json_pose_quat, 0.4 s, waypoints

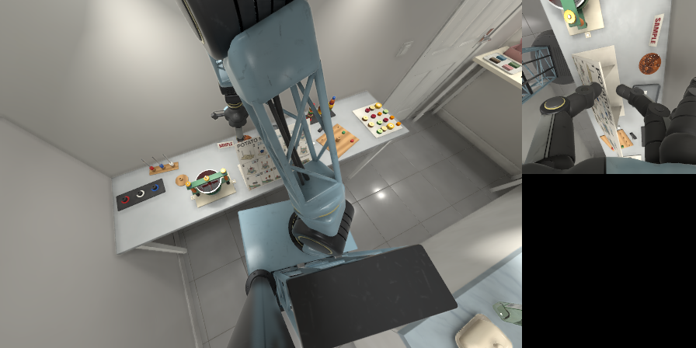R 559 167 324, 1 0 -100, 100 -5 1, 23, tips 0 -24 176, 30 125 157, 0 22 178, -30 123 159. Base. Camera 1 190 983, 44 -10 -89, -22 -97 0
{"arm": {"position": [0.559, 0.167, 0.324], "rotation": [0.000, 0.726, 0.688, 0.004], "gripper": 0.023, "thumb": [0.000, -0.024, 0.176], "index": [0.030, 0.125, 0.157], "middle": [0.000, 0.022, 0.178], "ring": [-0.030, 0.123, 0.159]}, "base": [0.000, 0.000, 0.000]}

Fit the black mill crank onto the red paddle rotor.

{"arm": {"position": [0.654, 0.044, 0.306], "rotation": [0.005, 0.791, 0.612, 0.004], "middle": [0.000, 0.023, 0.178], "ring": [-0.030, 0.126, 0.156]}}
